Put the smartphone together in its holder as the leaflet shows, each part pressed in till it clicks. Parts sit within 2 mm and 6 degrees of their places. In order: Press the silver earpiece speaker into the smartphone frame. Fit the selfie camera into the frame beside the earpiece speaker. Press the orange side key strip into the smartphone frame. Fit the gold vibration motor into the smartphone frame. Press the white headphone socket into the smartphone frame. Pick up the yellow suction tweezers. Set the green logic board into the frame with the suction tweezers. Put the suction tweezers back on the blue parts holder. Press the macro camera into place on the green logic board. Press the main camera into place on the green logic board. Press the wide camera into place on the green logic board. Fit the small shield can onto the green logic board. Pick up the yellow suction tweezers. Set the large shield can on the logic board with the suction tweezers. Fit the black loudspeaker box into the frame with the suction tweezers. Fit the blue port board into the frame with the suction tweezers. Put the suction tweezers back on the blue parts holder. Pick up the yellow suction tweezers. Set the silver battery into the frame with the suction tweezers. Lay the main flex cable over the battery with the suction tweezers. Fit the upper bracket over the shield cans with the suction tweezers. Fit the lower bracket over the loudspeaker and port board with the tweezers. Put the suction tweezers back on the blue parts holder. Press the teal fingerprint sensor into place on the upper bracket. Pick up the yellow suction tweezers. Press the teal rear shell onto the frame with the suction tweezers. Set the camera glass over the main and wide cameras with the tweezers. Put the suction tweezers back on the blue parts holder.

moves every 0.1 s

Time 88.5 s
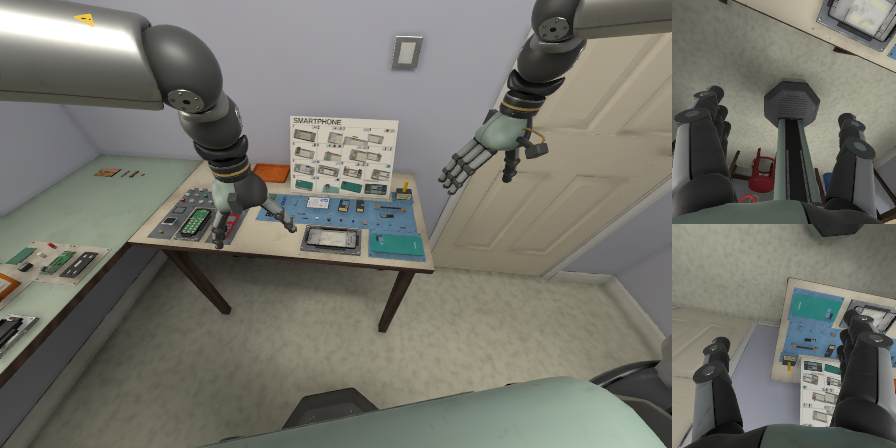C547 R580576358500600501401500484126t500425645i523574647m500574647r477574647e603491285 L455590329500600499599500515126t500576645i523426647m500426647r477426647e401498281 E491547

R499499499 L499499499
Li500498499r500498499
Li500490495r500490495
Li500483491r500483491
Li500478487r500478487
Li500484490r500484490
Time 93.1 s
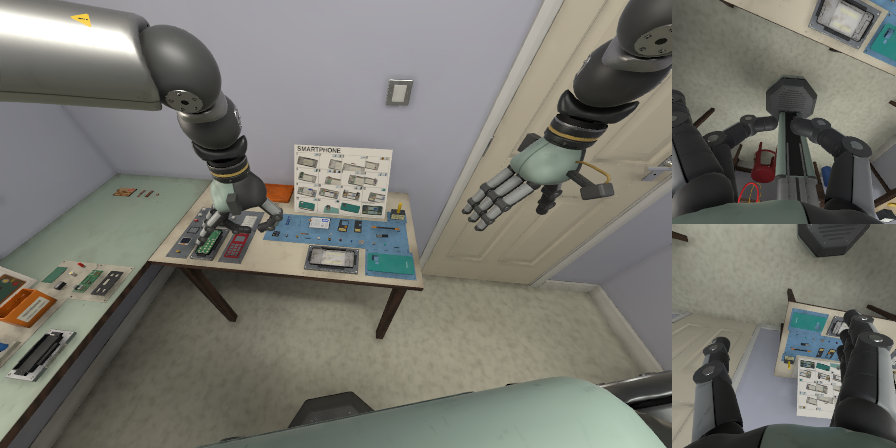C547 R584576331500600500401500484126t500425645i523574647m500574647r477574647e617493264 L455590328500600499599500515013t500516629i523397629m500486631r477397629e400498281 E491547

hold
hold
hold
R499498498 B501499499
B506497494
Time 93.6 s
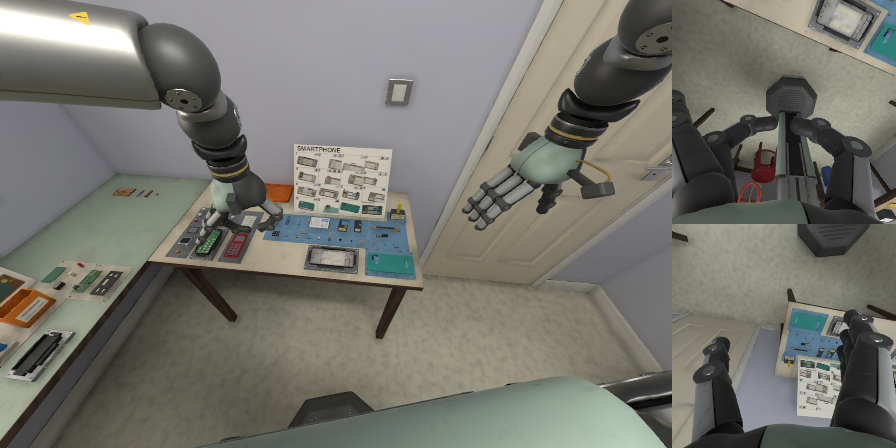C547 R584575331500600501401500484126t500425645i523574647m500574647r477574647e617493264 L455589328500600499599500515013t500516629i523397629m500486631r477397629e401498281 E491547

B515492486
B524487477
B533482469
B540478462
B546475457
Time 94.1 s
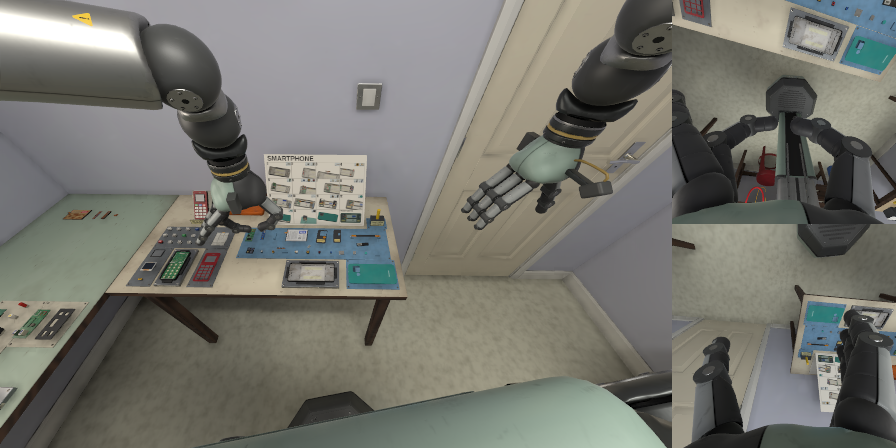C547 R584575332500600500401500484126t500425645i523574647m500574647r477574647e615493264 L455590329500600499599500515013t500516629i523397629m500486631r477397629e399498277 E491547

B550472452
B551471450
B553469448
B553470449
B550472452
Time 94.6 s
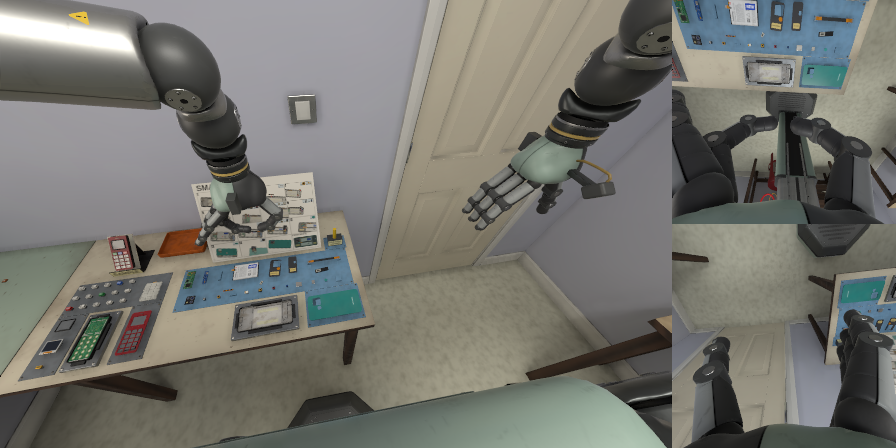C547 R584575331500600500401500484126t500425645i523574647m500574647r477574647e615493262 L455589328500600499599500515013t500516629i523397629m500486631r477397629e398498275 E491547

B547474455
B542477460
B534481467
B526485474
B518490482
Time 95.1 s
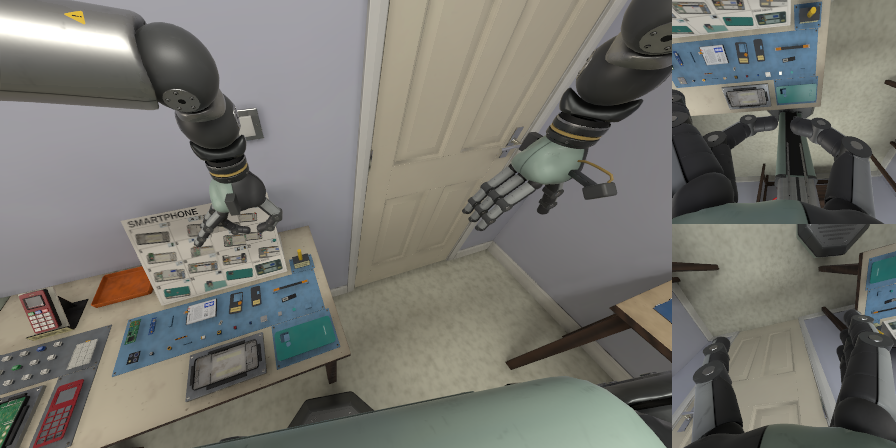C547 R583575330500600500401500484126t500425645i523574647m500574647r477574647e616493261 L455589327500600499599500515013t500516629i523397629m500486631r477397629e399498277 E491547

B509496492
hold
hold
hold
hold
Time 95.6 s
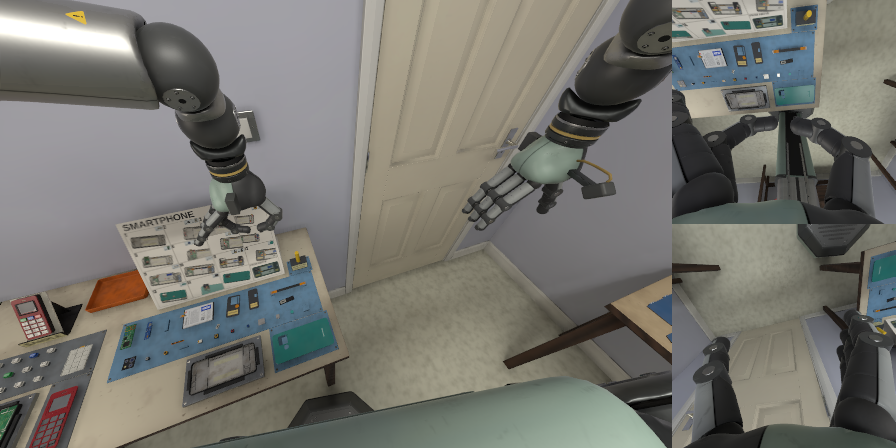C547 R584575331500600501401500484126t500425645i523574647m500574647r477574647e617493264 L455589328500600500599500515013t500516629i523397629m500486631r477397629e401498281 E491547

hold
hold
hold
hold
hold
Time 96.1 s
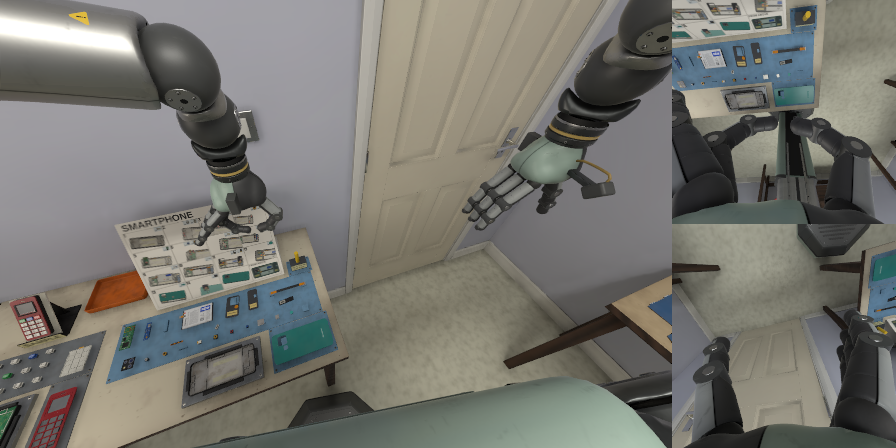C547 R584575331500600501401500484126t500425645i523574647m500574647r477574647e617493263 L455589328500600499599500515013t500516629i523397629m500486631r477397629e400498281 E491547

hold
E512503
E537510
E571519
E600527
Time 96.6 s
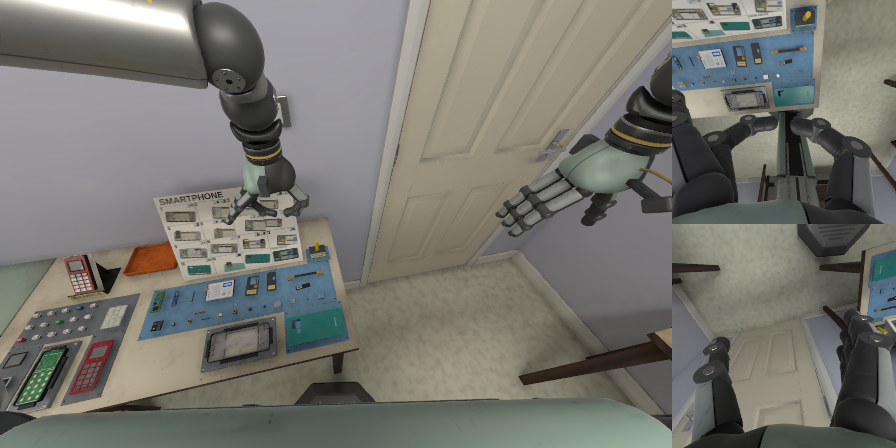C549 R600574315500600500400500502126t500425645i523574647m500574647r477574647e621492242 L473588335500600499600500497013t500516629i523397629m500486631r477397629e411497298 E502550

E617532
E617531
E597526
E564517
hold
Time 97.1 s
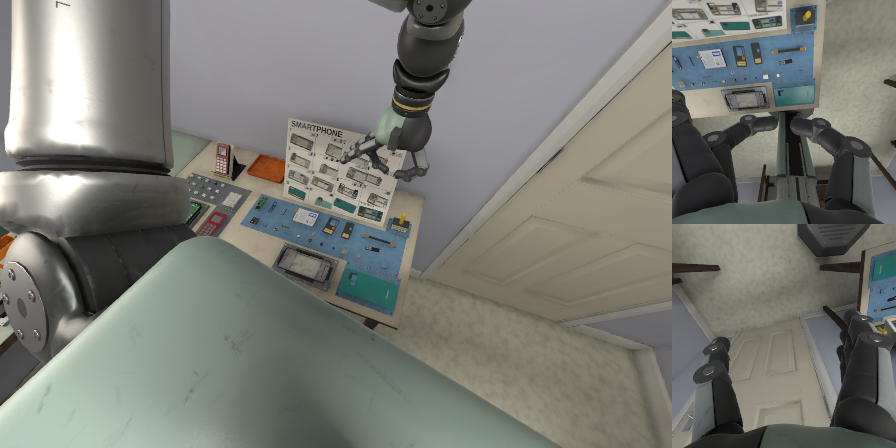C557 R629572255500600500414500552126t500425645i523574647m500574647r477574647e610489182 L529586336500600499585500448013t500516629i523397629m500486631r477397629e456495335 E532558

hold
hold
hold
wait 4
L498500500500498500500
L497502500500495500500
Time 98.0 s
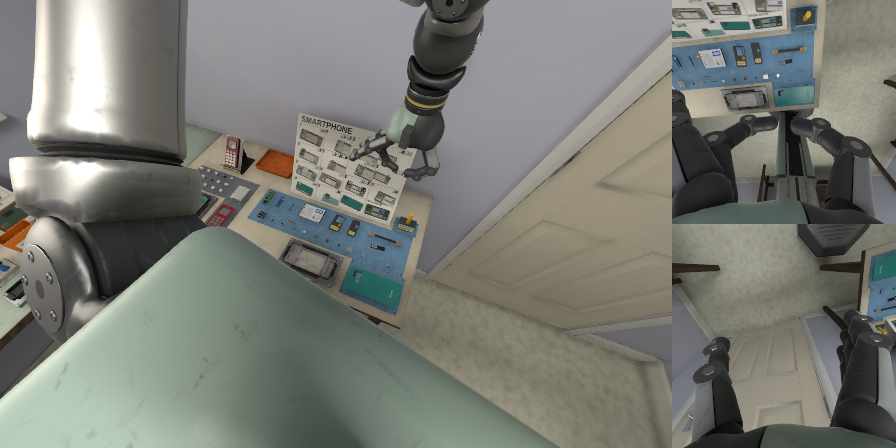C558 R629572252500600500416500554126t500425645i523574647m500574647r477574647e609489179 L531586336499600499584500446013t500516629i523397629m500486631r477397629e459495337 E533558

L496503501500492500500
L496504502500489500500
L495505502500487500500
L494506502500484499500
L494507503500482499500e496505504
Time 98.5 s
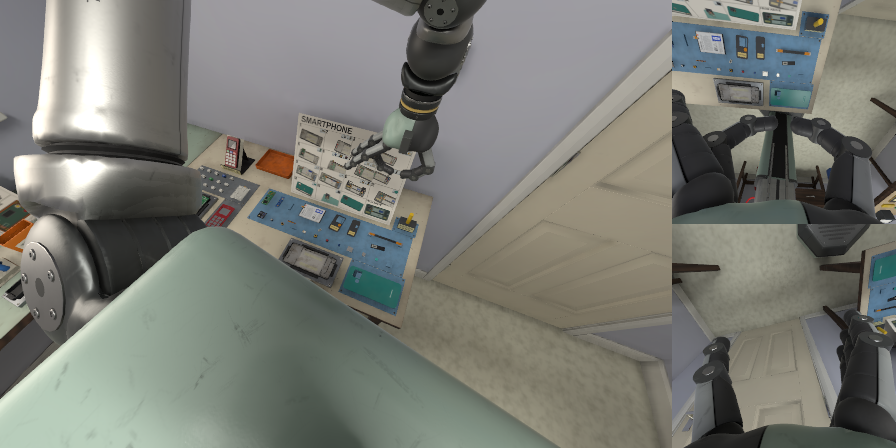C558 R629572252500600500416500554126t500425645i523574647m500574647r477574647e608489179 L529589337500600499594500466013t500516629i523397629m500486631r477397629e457497339 E533558

L493508503500479500500e497505504
L492508503500477500500e497507505
L492510503500474500500e496508506
L491511504500472500500e495509506
L491511504500471500500e494510507
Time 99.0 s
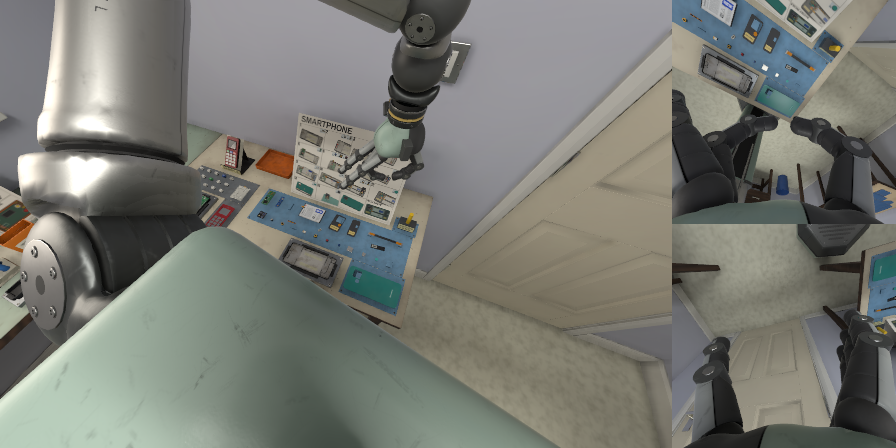C558 R629572252500600500416500554126t500425645i523574647m500574647r477574647e609489179 L526594339500600499599500511013t500516629i523397629m500486631r477397629e455501341 E533558

L490512504500470500500e493511508
L489512504500468500500e493511507
L489513503500466500500e493511507
L489514503500466500500e493511507
L489514503500465500500e493512507
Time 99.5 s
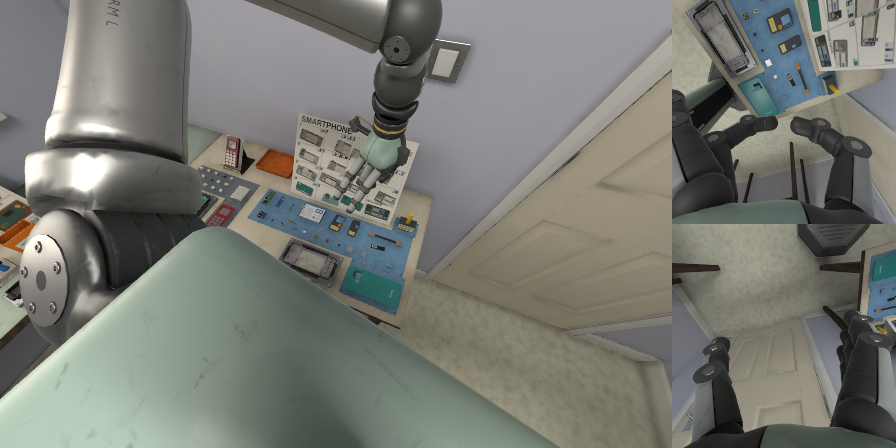C558 R629572252500600500416500554126t500425645i523574647m500574647r477574647e609489179 L521601341500600499575500567013t500516629i523397629m500486631r477397629e451507345 E533558

L488514502500464500500e493512506
L488514502500464500500e491512506
L487514502500464500500e491513506
L487514501500464500500e490513506
L488513501500465500500e492512505
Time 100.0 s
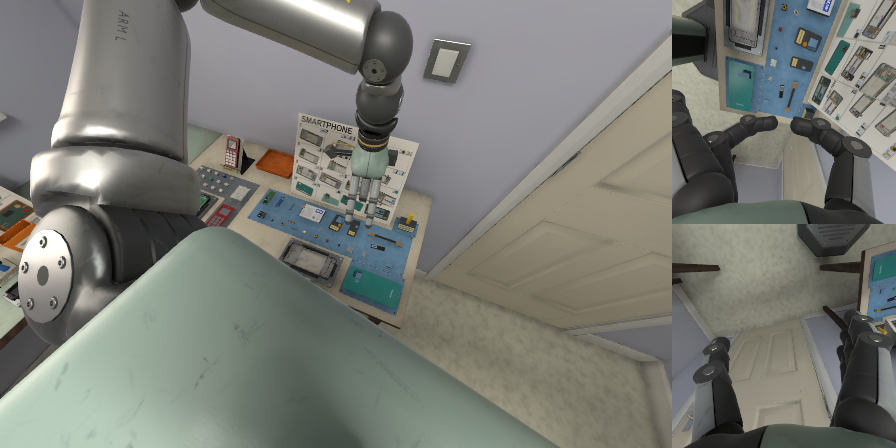C558 R629572252500600500416500554126t500425645i523574647m500574647r477574647e609489179 L515609342501600499516501599013t500516629i523397629m500486631r477397629e445514348 E533558

L488513501500466500500e493511504
L488513500500467500500
L488512500500468500500
L488511500500469500500
L489510499500471500500
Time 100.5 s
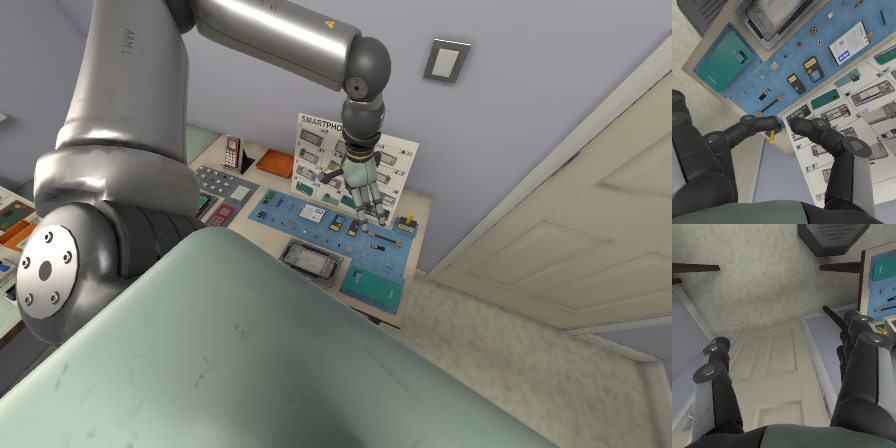C558 R629572252500600500416500554126t500425645i523574647m500574647r477574647e609489179 L509616343501600500455501589013t500516629i523397629m500486631r477397629e441520350 E533558

L490510499500472500500
L490509499500474500500e495506501
L491508499500477500500
L492507499500480500500
L493506498500482500500
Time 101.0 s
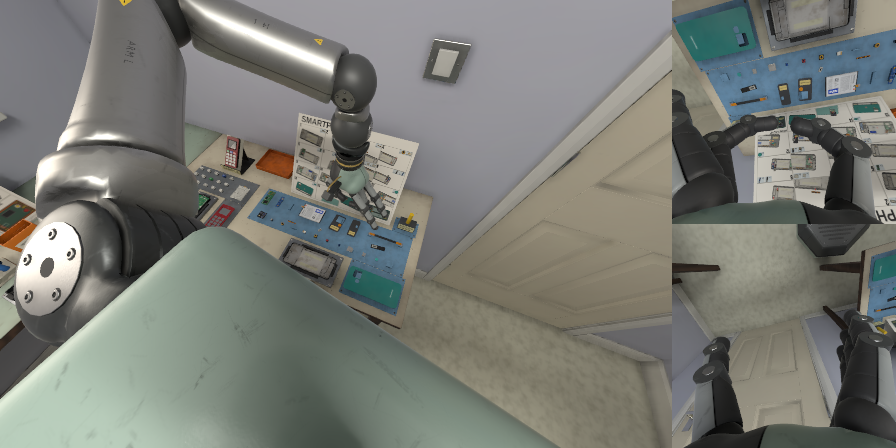C558 R629572252500600500416500554126t500425645i523574647m500574647r477574647e609489179 L505621343500600500422500562013t500516629i523397629m500486631r477397629e437524351 E533558

L494505498500485500500
L494504499500487500500
L495503500500490500500
L497502499500493500500
L498501499500496500500
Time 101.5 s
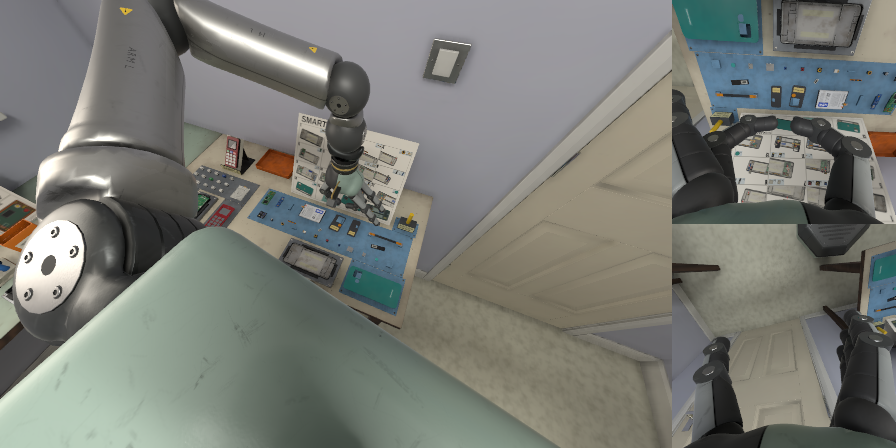C558 R629572252500600500416500554126t500425645i523574647m500574647r477574647e609489179 L503624342500600500408500540013t500516629i523397629m500486631r477397629e435526351 E533558

L498500499500498500500
hold
hold
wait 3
L501500500
hold
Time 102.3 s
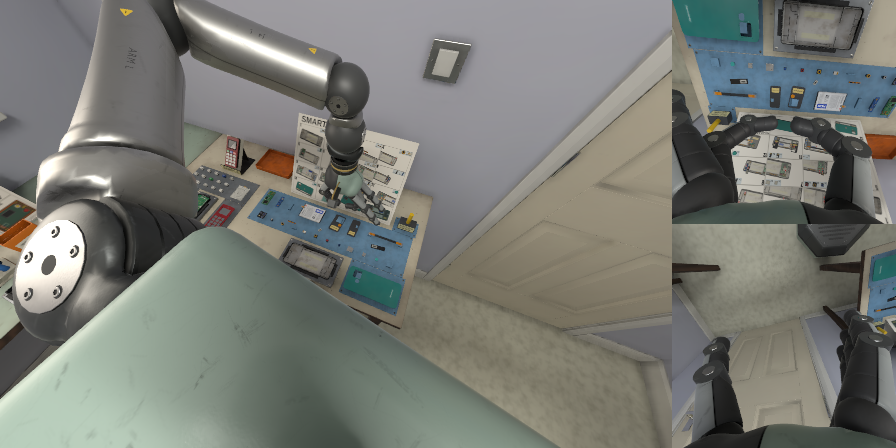C558 R629572252500600500416500554126t500425645i523574647m500574647r477574647e609489179 L502624342500600500408500538013t500516629i523397629m500486631r477397629e435527351 E533558

hold
hold
L491498504500504500500t500502500m500498500
L484496509500509500500
L482496510500518501500m500498500
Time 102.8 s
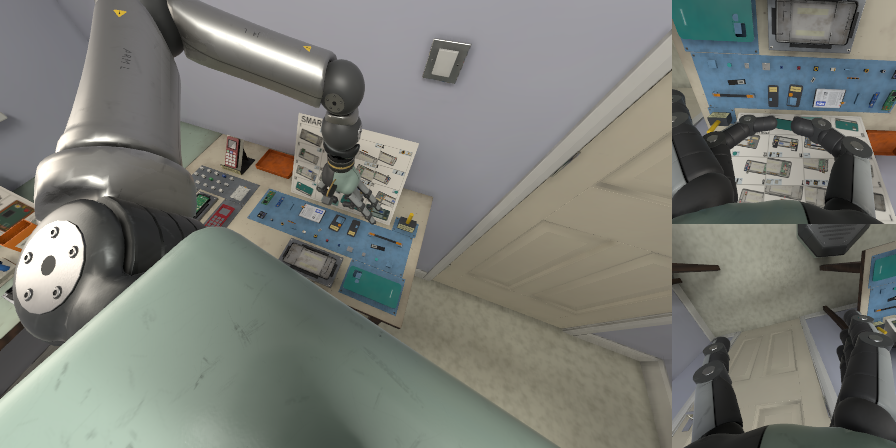C558 R629572252500600500416500554126t500425645i523574647m500574647r477574647e609489179 L500624344500600500409500542014t500517629i523397629m500485631r477397629e431527351 E533558

L484498508500527501500e491496496
L488499507499533501500
L490499506498536501500
L491498505498537501500
L492499504498537501500
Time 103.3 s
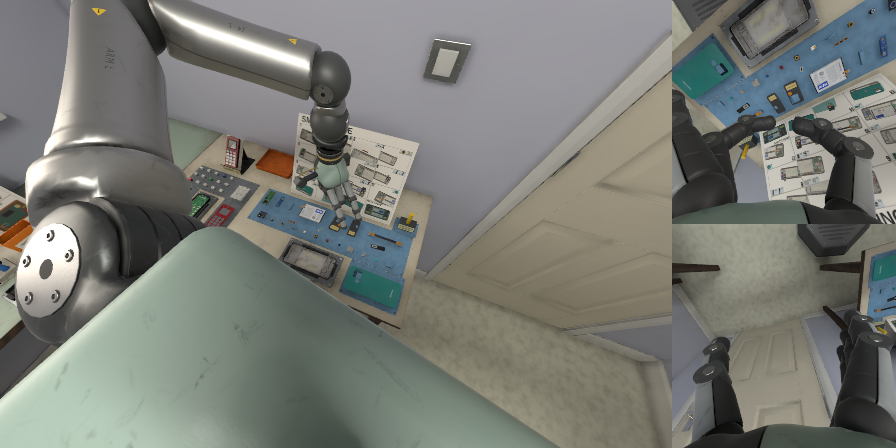C558 R629572252500600500416500554126t500425645i523574647m500574647r477574647e609489179 L494623348498600498446501584016t500518629i523397629m500484631r477397629e427526349 E533558

L492499504498538501500e501496499
L493500504498538501500e501494499
L494500503498537500500e501496499
L493500503498538500500
L493501504497538500500
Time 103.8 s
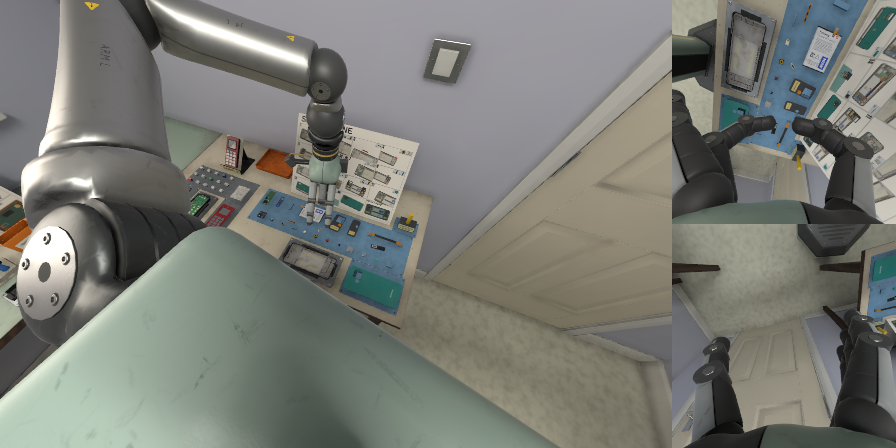C558 R629572252500600500416500554126t500425645i523574647m500574647r477574647e609489179 L490623351495600496521505598016t500518629i523397629m500484631r477397629e426524348 E533558

L493503504497537500500
L492505503497536500500
L493507503497534500500e503499501
L494511503498526500500e504501502
L494517503498517500500e504505503
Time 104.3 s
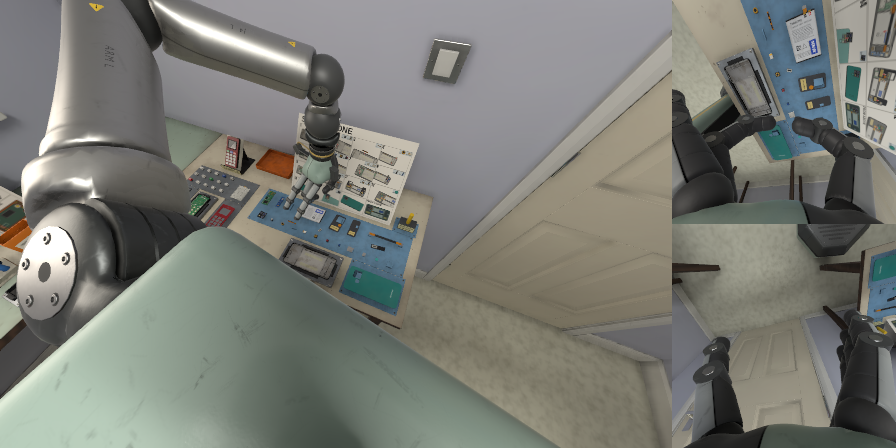C558 R629572252500600500416500554126t500425645i523574647m500574647r477574647e609489179 L486627353492600494574510567016t500518629i523397629m500484631r477397629e426525349 E533558

L494531502499509500500e506512505
L495542502e505526508
L494551502e503537509
L493554502e501543507
L493556502e500547505
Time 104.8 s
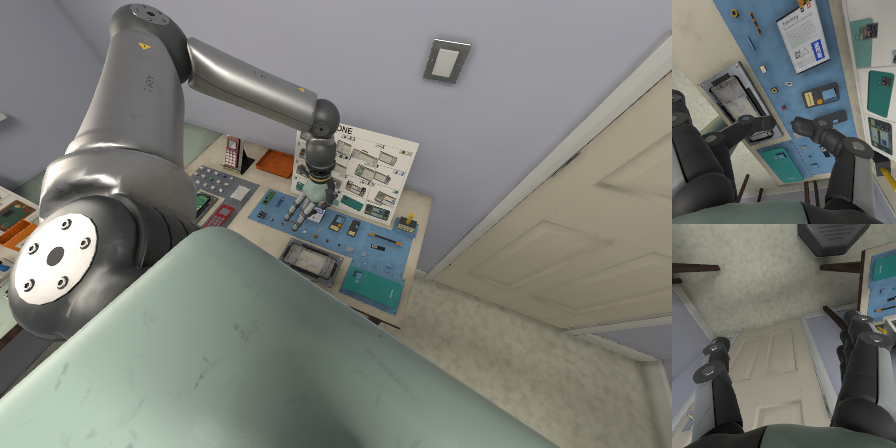C558 R629572252500600500416500554126t500425645i523574647m500574647r477574647e609489179 L484650354492599493579511560016t500518629i523397629m500484631r477397629e428540352 E533558

L493553502e503541503
L494546502e504533501
L496536501e501528499
L497523501e501518499
L498512500e503508500
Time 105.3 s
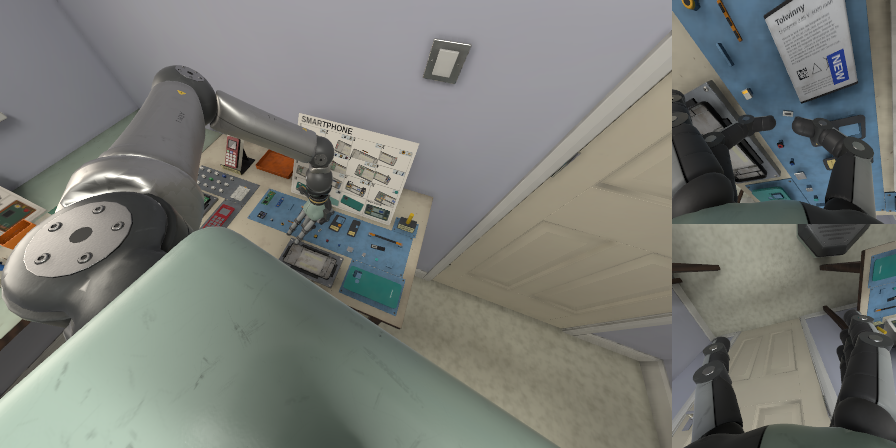C558 R629572252500600500416500554126t500425645i523574647m500574647r477574647e609489179 L481672356492599493579511561016t500518629i523397629m500484631r477397629e430557352 E533558

Le501503500
hold
hold
hold
L500502499500499499500
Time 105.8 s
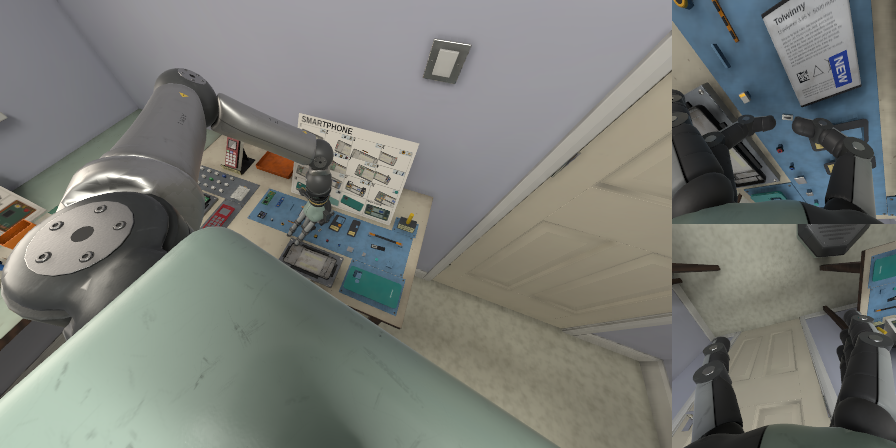C558 R629572252500600500416500554126t500425645i523574647m500574647r477574647e609489179 L481674356492599494579510561016t500518629i523397629m500484631r477397629e430558353 E533558

L502505499499499499500
L501506499
L500506499
L499505499
L499505499
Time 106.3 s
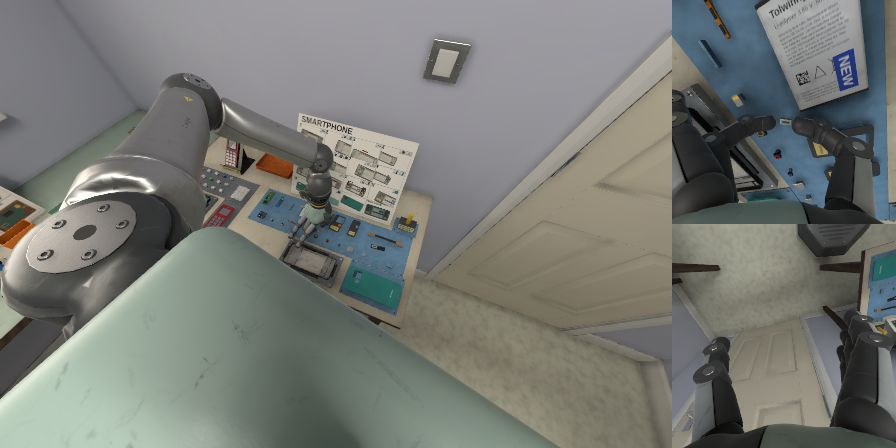C558 R629572252500600500416500554126t500425645i523574647m500574647r477574647e609489179 L482678356493599493578510561016t500518629i523397629m500484631r477397629e430560353 E533558

L500504499
L500503499
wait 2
Lt500498501m500502500
Lt500495501m500505500
Lt500495500m500505500
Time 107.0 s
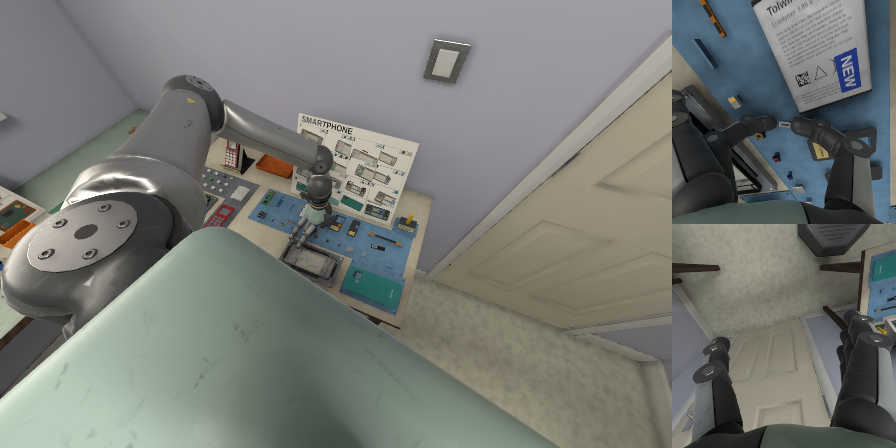C558 R629572252500600500416500554126t500425645i523574647m500574647r477574647e609489179 L482679356493600493578510561012t500515629i523397629m500486631r477397629e431560353 E533558

Lt500496500m500505500
Lt500496500m500505500
Lt500501500m500502499
Lt500499499i500503503m500505497r500503503
Lt500499498i500506505m500506496r500506505
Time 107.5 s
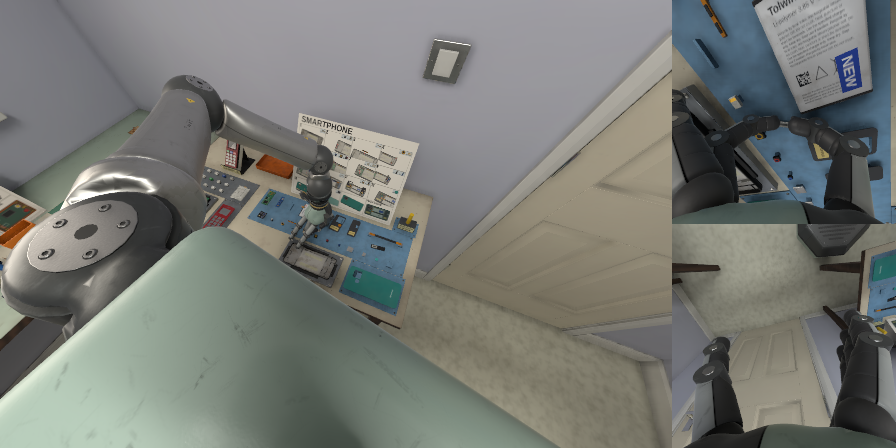C558 R629572252500600500416500554126t500425645i523574647m500574647r477574647e609489179 L482679356493599493578510561008t500514629i523398630m500488631r477398630e431560353 E533558

Lt500497498m500507496
Li500506505r500506505
Li500506505m500506497r500506505
Li500506505r500506505
hold
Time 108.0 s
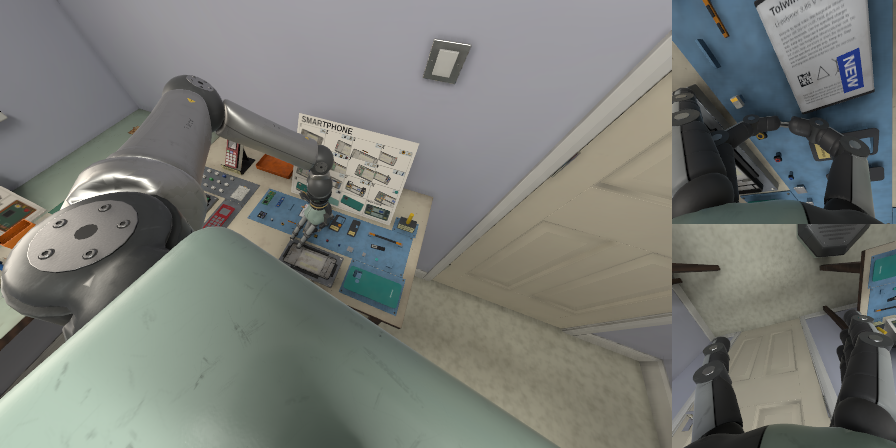C558 R629572252500600500416500554126t500425645i523574647m500574647r477574647e609489179 L481679356492599492578511561008t500514629i523404635m500489631r477401632e431560353 E533558

hold
L500497500r500506505
L500492501
L497486501r500506505
L491482500
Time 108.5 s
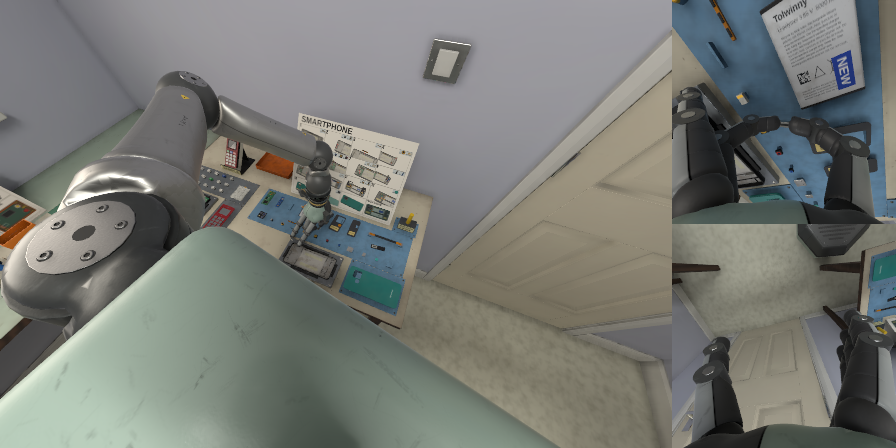C558 R629572252500600500416500554126t500425645i523574647m500574647r477574647e609489179 L481674356493599493578510561008t500514629i523408638m500489631r477406637e429559352 E533558

L477487498
L463495497
L457499497
L460501497
L473509498
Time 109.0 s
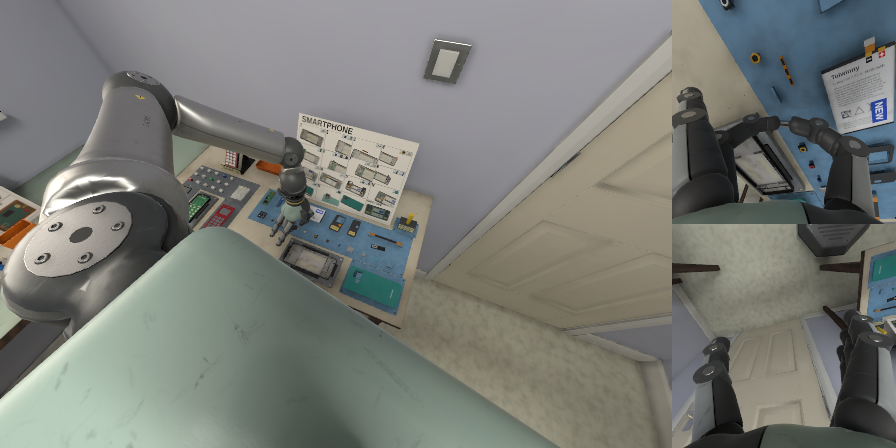C558 R629572252500600500416500554126t500425645i523574647m500574647r477574647e609489179 L463673354493600493578510561008t500514629i523408638m500489631r477408638e413556346 E533558

L486515499e494509496
L495513500
L499508499
L500505499
L500504499t500498500m500505498
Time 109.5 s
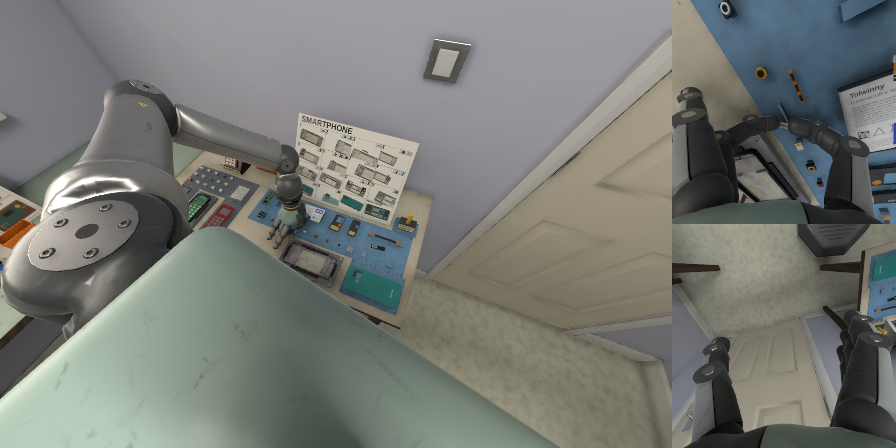C558 R629572252500600500416500554126t500425645i523574647m500574647r477574647e609489179 L460679355493600493578510561007t500513628i523408638m500488631r477408638e411559345 E533558

Lt500499500m500502499
Lt500501501m500499500
Lt500502500
Lm500498500
Lt500502500
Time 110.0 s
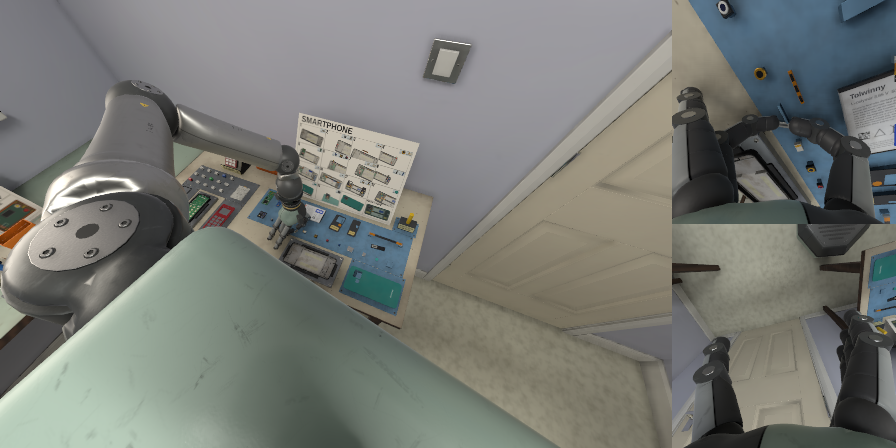C558 R629572252500600500416500554126t500425645i523574647m500574647r477574647e609489179 L460679355493600493578510561010t500515628i523408638m500487631r477408638e412559345 E533558

Lt500504500i500498499m500496500r500498499
Lt500503500i500494495r500494495
Li500494495m500497499
Li500496497r500496496
Li500496497r500496497
Li500493494
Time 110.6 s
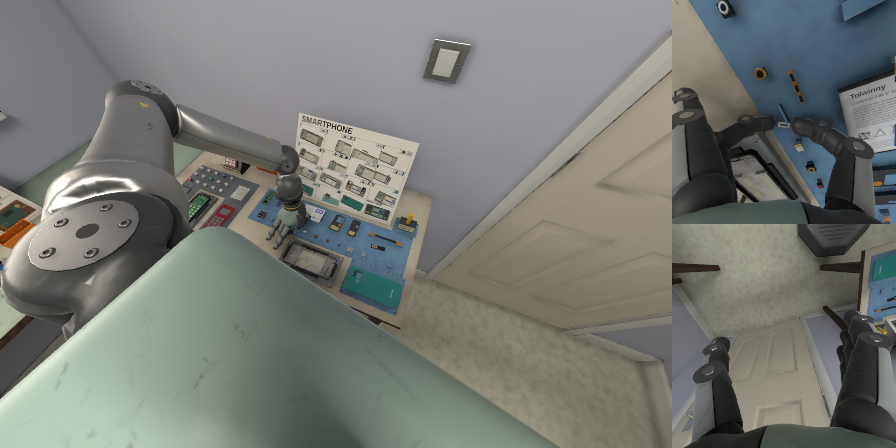C558 R629572252500600500416500554126t500425645i523574647m500574647r477574647e609489179 L460679354493600493578510561017t500518628i523404635m500483631r477406636e412559345 E533558

Li500496496
Lt500500501i500496496r500496496
Li500496496r500496496
hold
L499495499
L499489499r500496497
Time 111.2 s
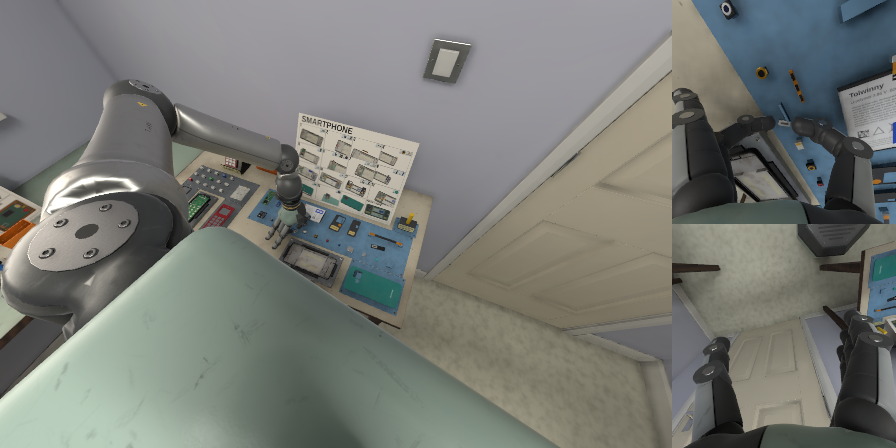C558 R629572252500600500416500554126t500425645i523574647m500574647r477574647e609489179 L460677354493600493578510561017t500518629i523403634m500483631r477404635e411559345 E533558

L500483499
L501480499i500495495
L501483498501501498500r500496496
L501489497503501496500r500496497
L500497497504500495500
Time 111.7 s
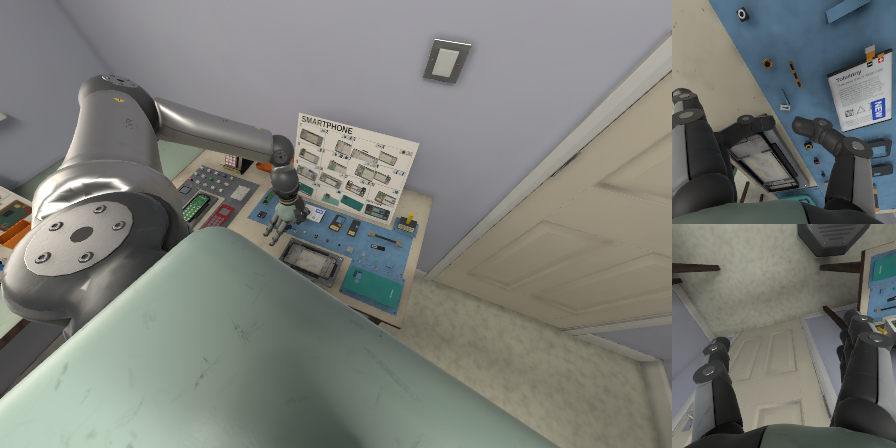C558 R629572252500600500416500554126t500425645i523574647m500574647r477574647e609489179 L461670354497600496579505561017t500518629i523403634m500483631r477400631e406556342 E533558

L500503497504500495500i500495495r500496496
L500508497r500498498
L501511498501500499500
L501508498
hold
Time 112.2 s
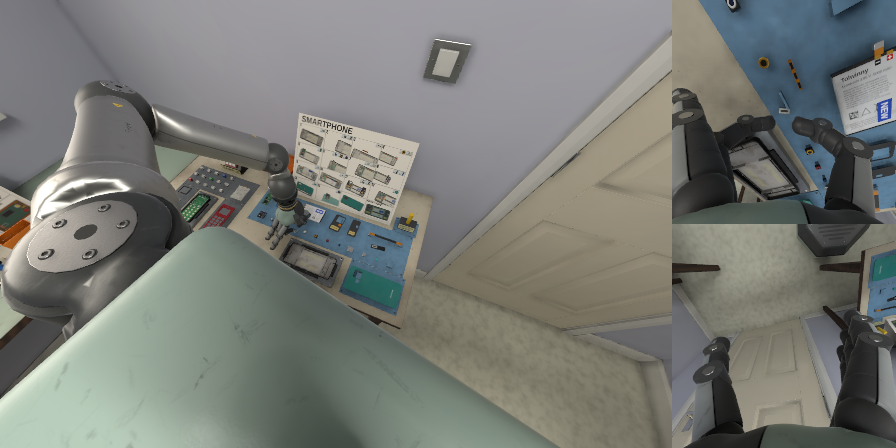C558 R629572252500600500416500554126t500425645i523574647m500574647r477574647e609489179 L461674353501600499579500561017t500518629i523402633m500483631r477397629e404557341 E533558

hold
L499499499
L499500499
L499505499
L499510499500500499500
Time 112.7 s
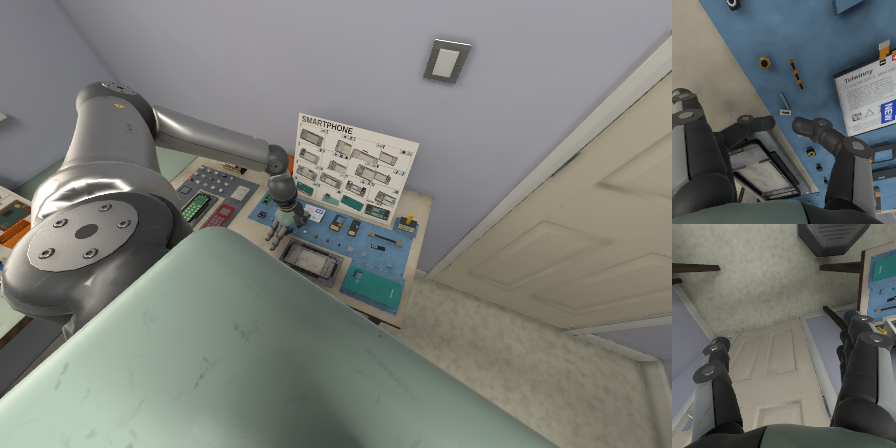C558 R629572252500600500416500554126t500425645i523574647m500574647r477574647e609489179 L461675353501600499579500561017t500518629i523402633m500483631r477397629e404558341 E533558

L499510499
L499507499
L500504499
L500502499
hold
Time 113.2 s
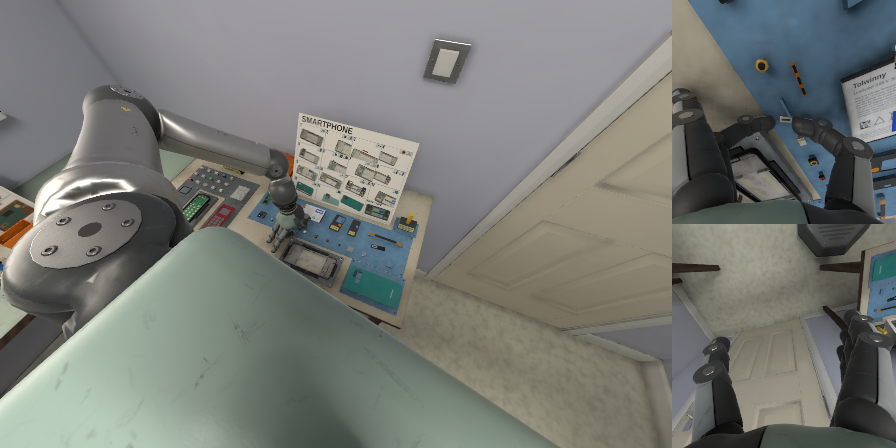C558 R629572252500600500416500554126t500425645i523574647m500574647r477574647e609489179 L461679353502600499579499561017t500518629i523402633m500483631r477397629e405559341 E533558

hold
Lt500498500m500502500
Lt500495500m500505500
hold
Lt500496500m500505500
Lt500496500m500505500
Lt500499500m500502500
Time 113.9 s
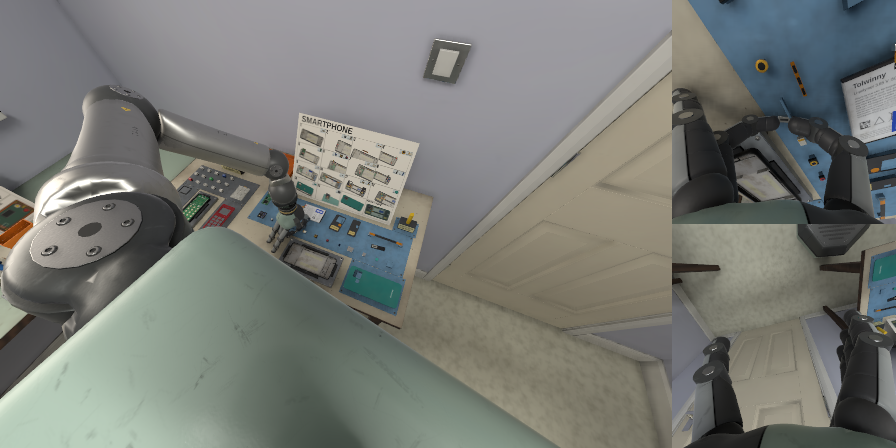C558 R629572252500600500416500554126t500425645i523574647m500574647r477574647e609489179 L461679353502600499579499561008t500514629i523402633m500488631r477397629e405559341 E533558

Lt500500499i500496496m500503498r500502502
Lt500498497i500499499m500505496r500506505
Li500502502
Lt500496498i500503503m500506498r500506505
Li500503502r500506505
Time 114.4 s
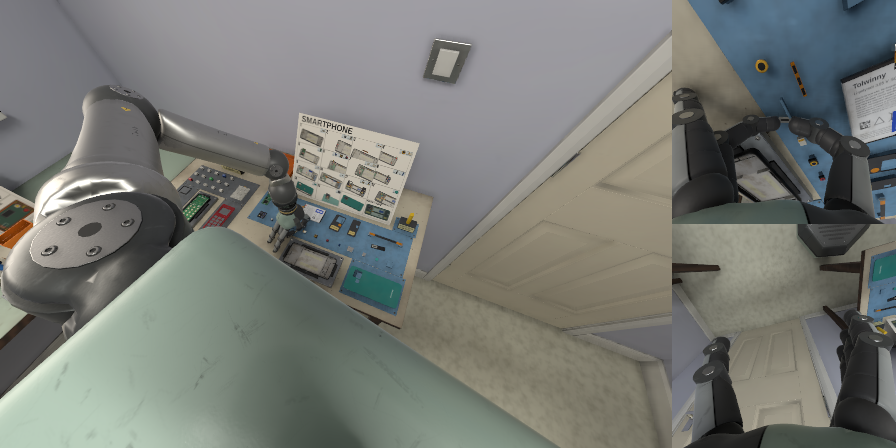C558 R629572252500600500416500554126t500425645i523574647m500574647r477574647e609489179 L461679353502600499579499561008t500514629i523404635m500488630r477403633e405559341 E533558

Li500504503r500506505
Lm500506497r500507505
hold
L500496500i500502501r500502501
L500490499r500503502
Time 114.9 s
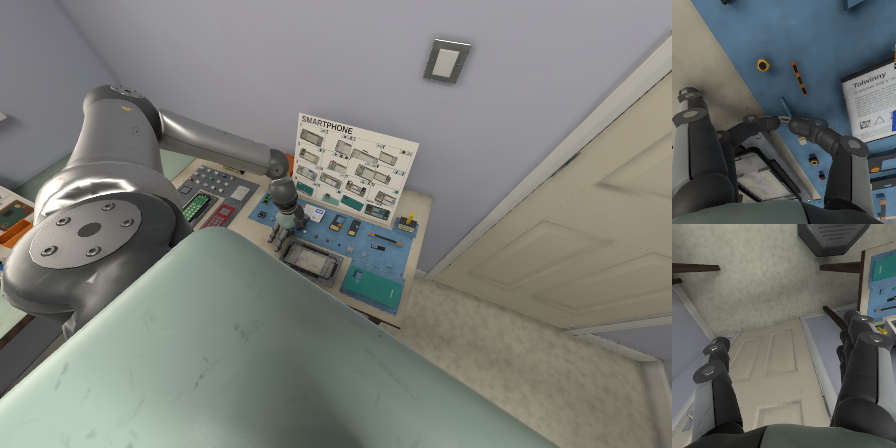C558 R629572252500600500416500554126t500425645i523574647m500574647r477574647e609489180 L461678353501600499579500561008t500514629i523407637m500488631r477408638e405559342 E533558

L498482493501499500500r500504502
L497477487500496500500
L497479481500489500500
L497486477500482500500r500504502
L496493476500478500500r500505503
